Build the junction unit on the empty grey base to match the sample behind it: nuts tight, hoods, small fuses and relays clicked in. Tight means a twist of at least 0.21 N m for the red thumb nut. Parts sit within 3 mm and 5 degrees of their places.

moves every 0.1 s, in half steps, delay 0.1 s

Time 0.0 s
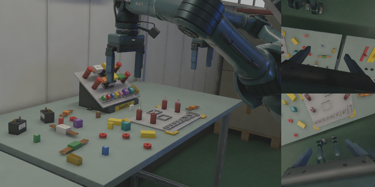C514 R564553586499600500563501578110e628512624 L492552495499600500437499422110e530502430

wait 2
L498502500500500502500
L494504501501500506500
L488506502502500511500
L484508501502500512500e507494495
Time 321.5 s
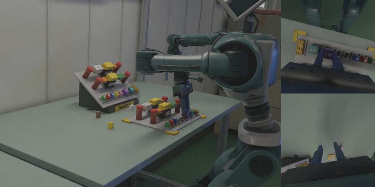C514 R547592703500600500596500474036e619534724 L558612618521597486447499415027e510549563

L500508498
L500510500
L500510500
L500510500
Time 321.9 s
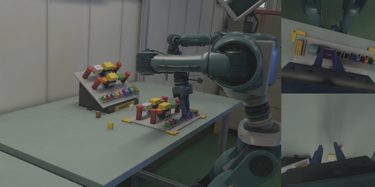C514 R547592703500600500596500474036e619534724 L558613618521597485447498415027e510550563

L500512500
L500514500
L500516498
L502518498
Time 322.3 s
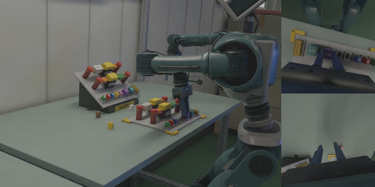C514 R547592703499600500596500474036e619534724 L558615618521597485447498415027e510550563

L502520498
L502520498
L502516498
L502512498
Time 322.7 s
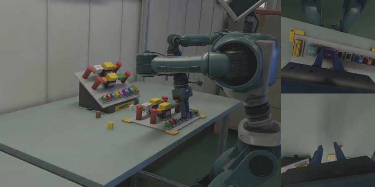C514 R547592703499600500596501474036e619534724 L558616618521597485447498415027e510551563

L500506498
L500502498
L500498500
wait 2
L500498500498500500510
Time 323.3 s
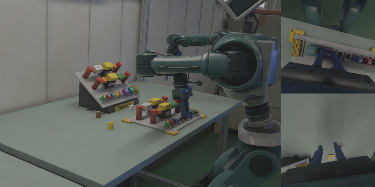C514 R547592703500600500596500474036e619534724 L558616618521597485447498415027e510551563

L500498500498500500509
L500498500
hold
L500498500
L500486500
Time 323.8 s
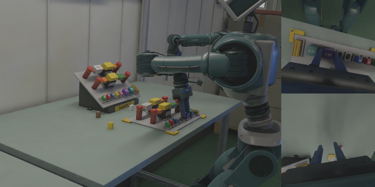C514 R547592703500600500596500474036e619534724 L558615618521596484447498415036e510551563

L500470498
L503448496500492502500
L507432493497482504496
L514432488493466507500
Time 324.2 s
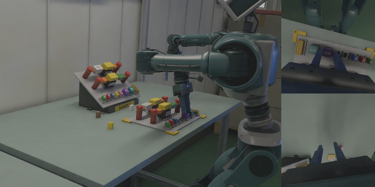C514 R547592703500600500596500474036e619534724 L559607618521597485450497413036e509545562

L517442483490452509500
L521452481490442511500
L522460477490436513500
L518466477490434513500e500454490
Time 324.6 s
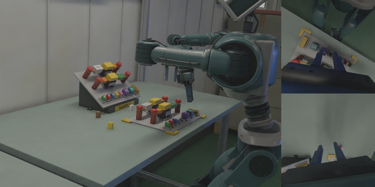C514 R547592703500600500596500474036e619534724 L563595614519597486486489402032e509537561

L508472477490434511500e500458486
L494478475490432511500e498460473
L480486472490432511500
L466494472490432511500
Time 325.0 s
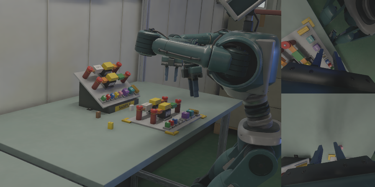C514 R547593703500600500596500473036e619533724 L564590610516598488529484406032e509530558

L452502472492434511500
L436508471494434511500
L422514469494432511500
L410520467494432511500
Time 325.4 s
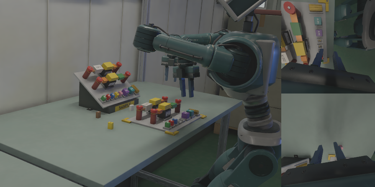C514 R547592703499600500596500474036e619533724 L552590603513599491577484438032e507525542

L404524468494434509500
L400526467496434510500
L400526467496432510500e506504436
L402526468496432510500e508500449
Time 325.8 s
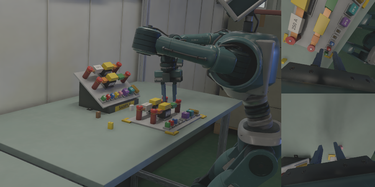C514 R547592703499600500596500474036e619533724 L534594596511599494597488477032e507527530

L402526470496434510500e507506455
L400526467498432510500
L400526467499432508500
L402524468499432508500
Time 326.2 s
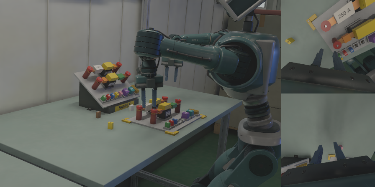C514 R547592703499600500596500474036e619533724 L510601589507600497594495534032e509529517

L402524468499432508500
L402524468501432508500
L406526468501436508500
L419522473501446506500
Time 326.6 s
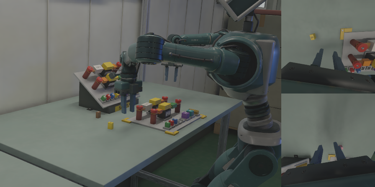C514 R547592703500600500596500474036e619533724 L489606582503600499566499575032e510533514

L436522479501456504500e500504500
L463522488501474504500e497506506
L485520495500490502500e497508506
L496512499
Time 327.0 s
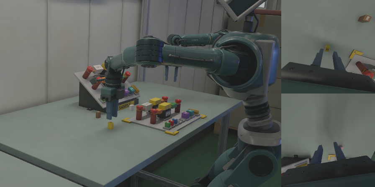C514 R547592703500600500596500474036e619533724 L478610578500600500543500590032e510534514

hold
hold
hold
L500500500
L500506500
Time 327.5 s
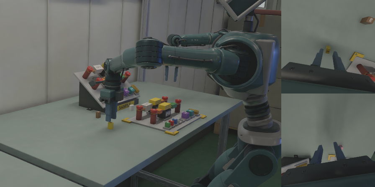C514 R547592703500600500596500474036e619533724 L477612578500600500543500590032e509535514

L500512500
L502522500
L502528500502500500500
L500526498
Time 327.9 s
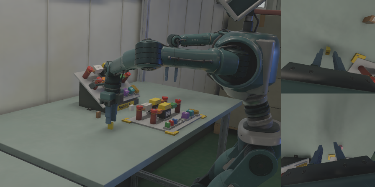C514 R547592703500600500596500474036e619533724 L478615578500600500543500590032e509536515

L500518498
hold
hold
L500500500500500500468
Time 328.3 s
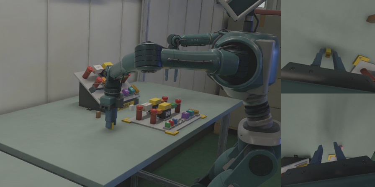C514 R547592703500600500596500474036e619533724 L478618577500600501543499590032e509538515

hold
hold
hold
hold
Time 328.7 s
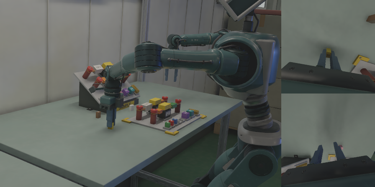C514 R547592703500600500596500474036e619533724 L478618577500600501543499590013e509538515

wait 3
L500488500
L502472500500502500500
L512452502500510502500
L523440506500522502500
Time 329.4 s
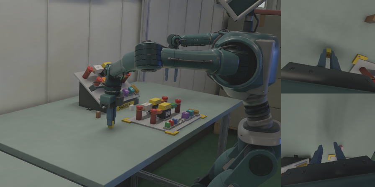C514 R547592703500600500596500474036e619533724 L478614577500600501544499590013e510535513

L541446509498540500500
L557462511498554498500
L568470515500562500500
L574472516500566500500e505480495
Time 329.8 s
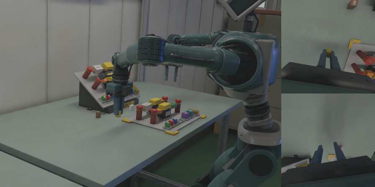C514 R547593703500600500596500473036e619533724 L488604580500600500570500571013e511531511

L577472515498568500500e504476501
L576474517498568500500
L574474516500568498500
L574474516500568498500
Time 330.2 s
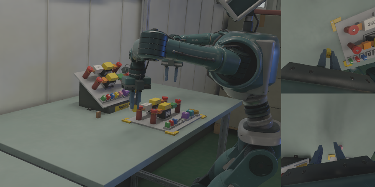C514 R547593703500600500596500474036e619533724 L504598583499600500596501528013e512527511

L572476516500566500500
L570480518498568500500
L566484519498568500500
L562490518500568498500e494490527
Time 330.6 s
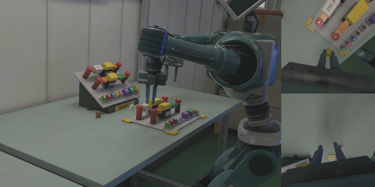C514 R547592703500600500596500474036e619533724 L520593587499600500597501477013e511525515

L556496517500568498500e493490529
L552500519500568500500
L547506520500568500500
L543510521500568498500
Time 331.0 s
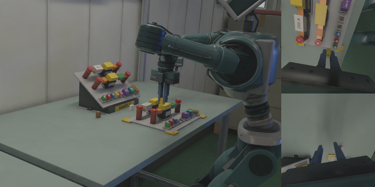C514 R547592703500600500596500474036e619533724 L531593591499600500574501433013e509524522

L539516521500568498500
L533520520500568500500
L529524521500568500500e493510541
L527528523500568500500e493514541
